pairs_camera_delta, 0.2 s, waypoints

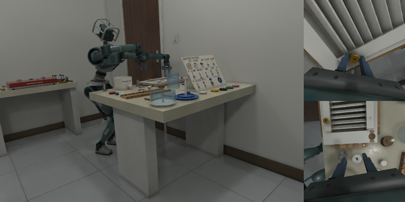R -78 -300 1981, 24 87 43, 76 11 -64, 48. L 171 -282 2386, 6 97 22, -100 4 7, 33. Base. Camera 1055, -6 -97 -22

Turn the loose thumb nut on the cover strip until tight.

R: position x=+0 y=-1 z=+0 rotation rx=-0.1 ry=+0.1 rz=-0.1 | L: position x=+0 y=+0 z=+0 rotation rx=+0.0 ry=-0.2 rz=+0.1 | base forward=+0 left=+0 turn_left=+0.0
